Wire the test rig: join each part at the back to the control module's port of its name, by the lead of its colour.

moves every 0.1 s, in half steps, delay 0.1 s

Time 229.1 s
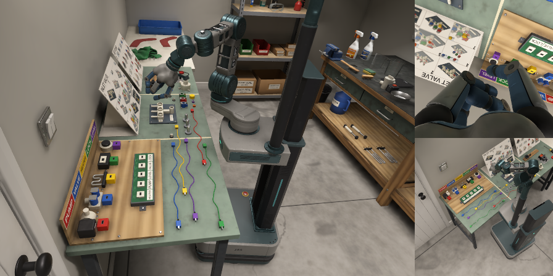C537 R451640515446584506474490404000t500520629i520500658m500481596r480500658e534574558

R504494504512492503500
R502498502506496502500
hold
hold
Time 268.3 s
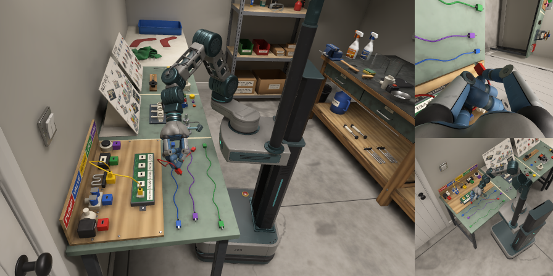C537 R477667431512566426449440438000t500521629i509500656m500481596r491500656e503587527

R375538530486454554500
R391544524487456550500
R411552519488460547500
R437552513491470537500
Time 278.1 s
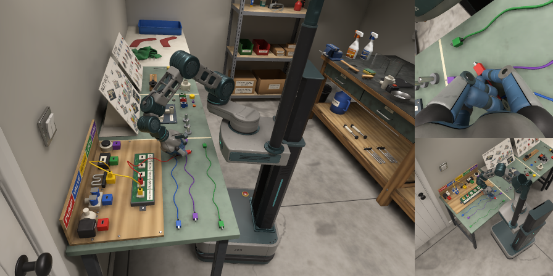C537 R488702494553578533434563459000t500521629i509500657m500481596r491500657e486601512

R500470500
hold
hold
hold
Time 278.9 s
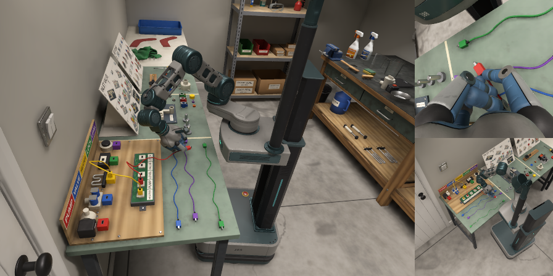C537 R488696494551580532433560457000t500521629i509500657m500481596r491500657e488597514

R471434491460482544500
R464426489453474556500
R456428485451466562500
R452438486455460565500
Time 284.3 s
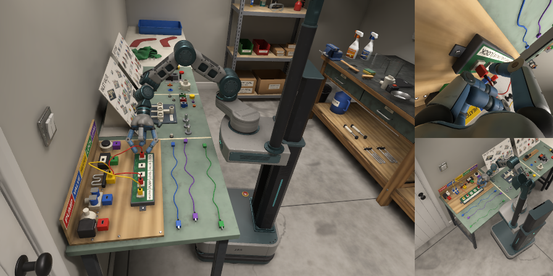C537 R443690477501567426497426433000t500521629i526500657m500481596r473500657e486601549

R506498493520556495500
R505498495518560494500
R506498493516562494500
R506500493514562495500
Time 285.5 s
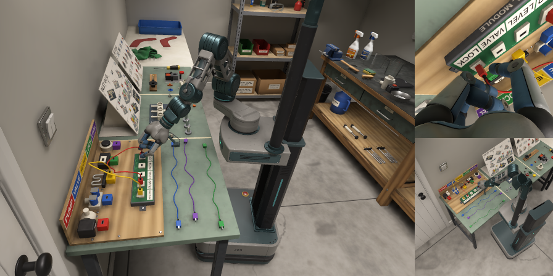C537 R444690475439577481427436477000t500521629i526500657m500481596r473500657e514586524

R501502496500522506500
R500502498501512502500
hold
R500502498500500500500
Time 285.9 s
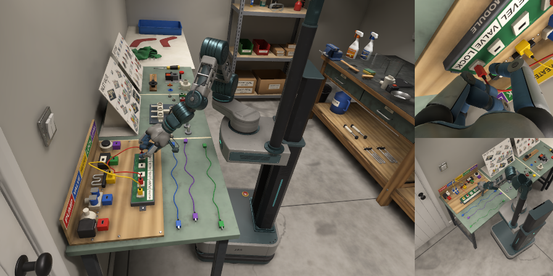C537 R444690475434574490427433488000t500521629i526500657m500481596r473500657e515588517

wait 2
R500500500
Ri489500500r509500501
Ri482500492r518500492
Ri481500491r519500491
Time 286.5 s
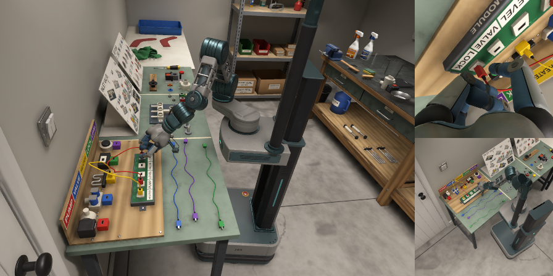C537 R444690475434574490427433488000t500521628i525500657m500481596r474500658e515589517

Ri480500489r520500489
Ri483500490r516500492
Ri483500489r515500491
Ri483500487r516500490
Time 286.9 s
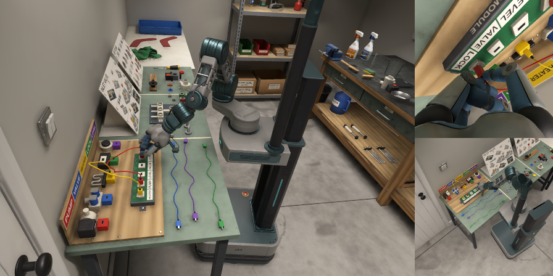C537 R444690474434574490427433488000t500521628i510500651m500481596r490500652e515588517

hold
Ri483500488
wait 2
R500498500
R498496500
R498494500
R498492500
R500490500
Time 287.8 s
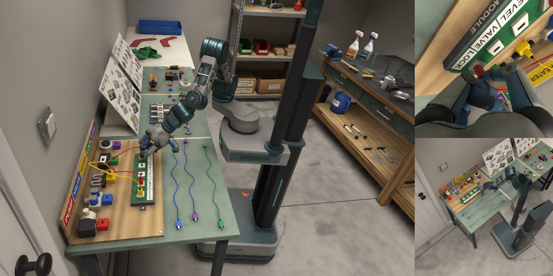C537 R444690474434575490426433488000t500521628i510500651m500481596r490500652e515588517

R500488500
R502484500
R502482500
R502478500
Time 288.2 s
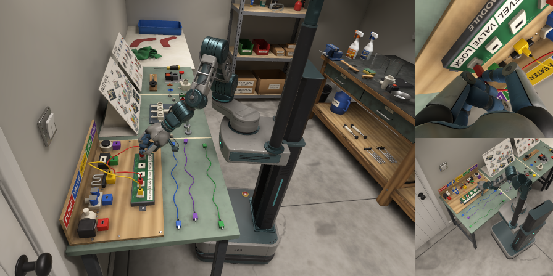C537 R443688474434574489427433488000t500521629i509500651m500481596r490500652e515588518

R501482502
R500490500
hold
hold
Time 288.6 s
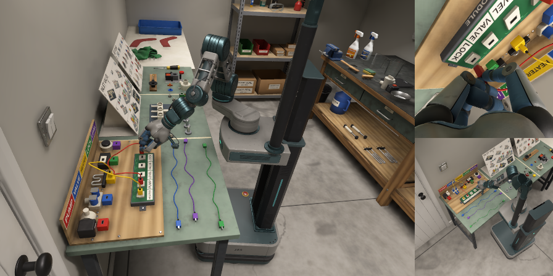C537 R444685474434574489427433488000t500521629i509500651m500481596r490500652e516586520

hold
R500490500
R500474498
R500448494
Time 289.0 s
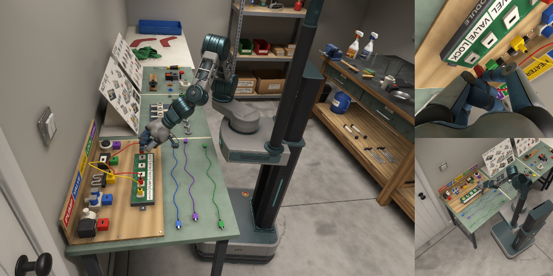C537 R444683474434574490427433488000t500521629i509500651m500481596r490500652e516586520

R499422489
R495400480500500502500
R494392467
R489406446
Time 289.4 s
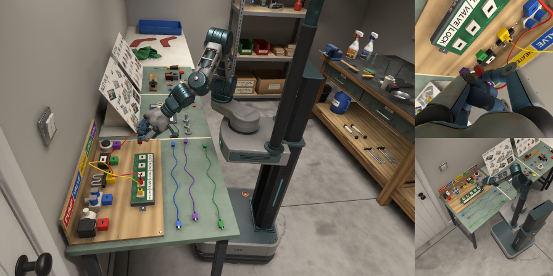C537 R443666471433574489427432488000t500521629i509500651m500481596r490500652e519581526

R485430422502500500500
R479462396
R476484376501498502500e467534401
R474496368e466544388
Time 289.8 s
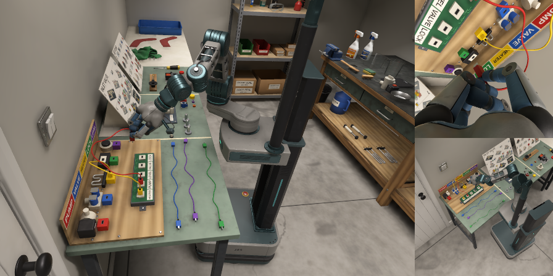C537 R440653453434574489427433488000t500521629i509500651m500481596r490500652e516581518

R474500366
R473502363
R473502363499498504500
R474500366
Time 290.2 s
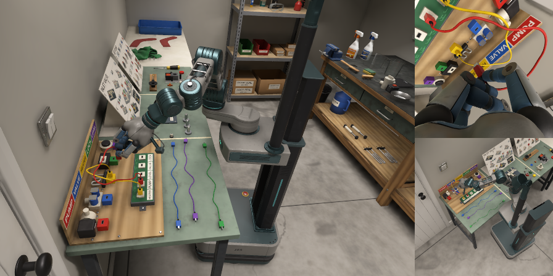C537 R434653425433574489427433487000t500521629i509500651m500481596r490500652e509590493

R475504372
R478520385
R481540404499498504500
R484564432
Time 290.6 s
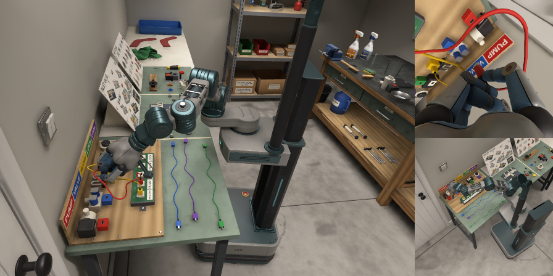C537 R429656399433573489428432486000t500521629i509500651m500481596r490500652e505600467

R488586456
R492598473499498504500e491560477
R494598484
R496584491
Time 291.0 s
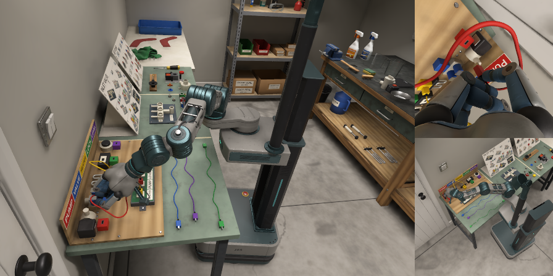C537 R427676390432572489429431486000t500521629i509500651m500481596r490500652e503615455

R498564493
R499538498
R500520500
hold
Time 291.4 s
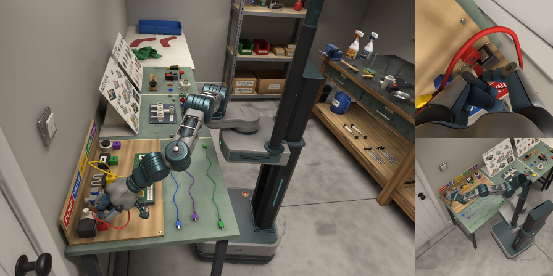C537 R427686389431572488430430486000t500521629i509500651m500481596r490500652e503620453

hold
hold
hold
R498504501
R498508500500502502500
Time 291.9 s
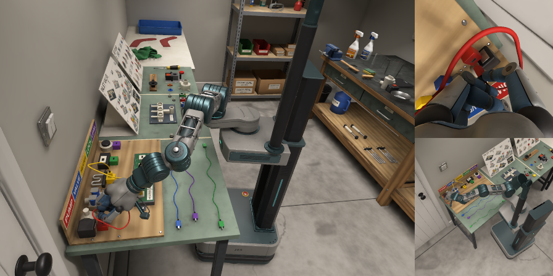C537 R427686389431572488430430486000t500521629i509500651m500481596r490500652e502620454

R498510500
R500514500
R500514502
R500514502
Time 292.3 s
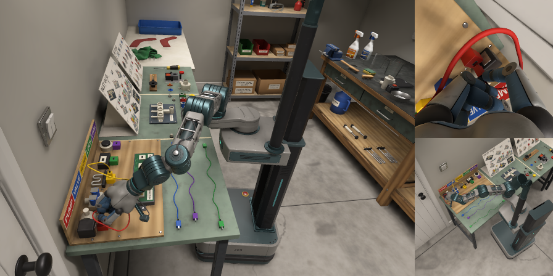C537 R427689389431571488430430486000t500521629i509500651m500481596r490500652e502621453

R500516500
R498518500502500500500
R498522500
R498524500
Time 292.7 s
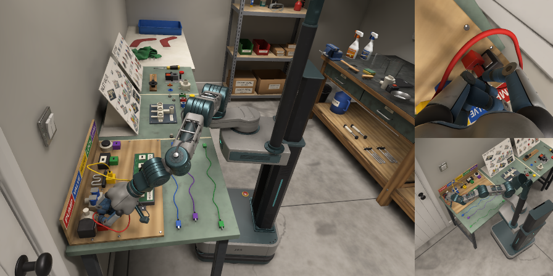C537 R427690388430570488431429487000t500521628i509500651m500481596r490500652e502622452

R496524501
R496520501
hold
hold
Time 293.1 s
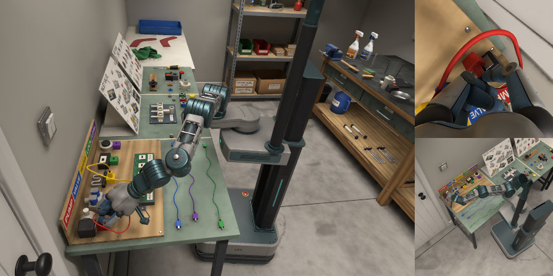C537 R427691388430570488431429487000t500521628i508500650m500481596r490500651e502623452

R500512502
R500506502
R500504502
hold
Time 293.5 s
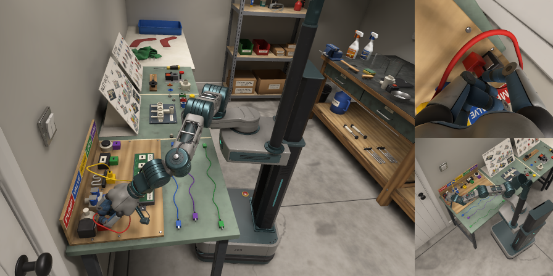C537 R427691388430571489431429486000t500521629i508500650m500481596r490500652e503623452

hold
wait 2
Ri509500499r491500499
hold
Ri509500499r491500499
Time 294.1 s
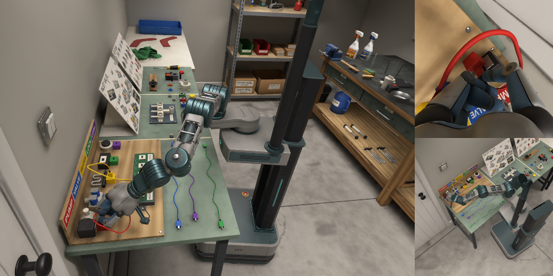C537 R427691388430571489431429486000t500521628i509500650m500481596r489500651e502623452

Ri511500501r490500500
Ri508500505r494500504
Ri500500503r501500503
Ri495500502r506500502
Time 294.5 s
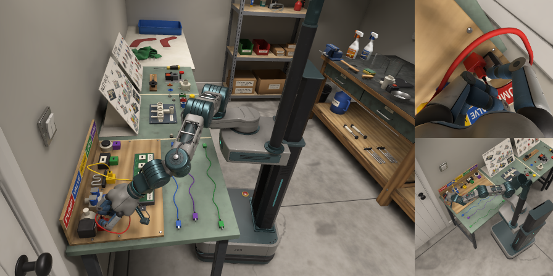C537 R427692389430571489431429486000t500521628i521500650m500481596r478500651e502623452

Ri495500502r505500502
Ri498500503r501500503
Ri501500504r498500504
Ri503500504
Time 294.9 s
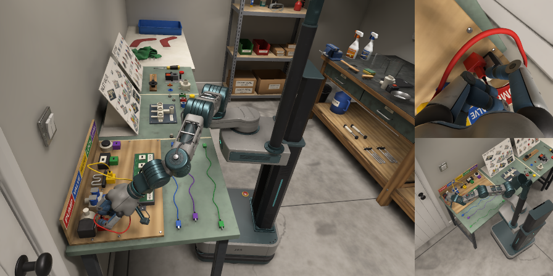C537 R427692389430571489431429486000t500521628i517500655m500481596r481500655e502623452

hold
hold
R504494501
R512486503
R524470504
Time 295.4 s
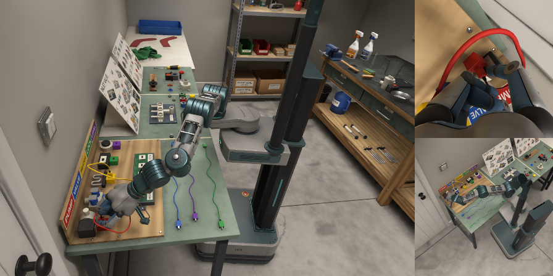C537 R427691389430571489430430486000t500521628i520500658m500481596r480500658e503623452

R536452505502500500500
R538424505508498500500
R536404505517494498500
R528386505528490497500
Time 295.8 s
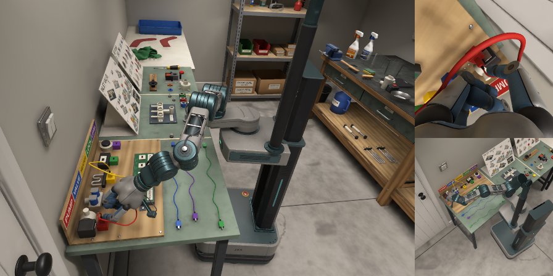C537 R433681390430571490431430484000t500521628i520500658m500481596r480500658e506616454

R520380511536488497500
R520394528543484492500
R528420552546484489500
R539456582547482487500
